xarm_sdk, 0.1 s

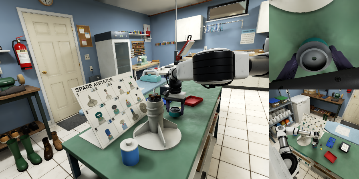R 619 142 35, 0 0 -100, 95 31 0, 71. Base. Camera 155 719 403, 80 -53 -29, -57 -81 -9
arm.set_servo_cartesian([618.7, 142.4, 34.6, 179.8, -0.2, 108.2])
arm.set_gripper_position(549)
base.move(0.0, 0.0, 0.0)

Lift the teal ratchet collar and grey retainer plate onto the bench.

arm.set_servo_cartesian([618.6, 142.4, 17.6, 179.6, -0.2, 108.2])
arm.set_gripper_position(472)
base.move(-0.1, 0.1, 0.0)
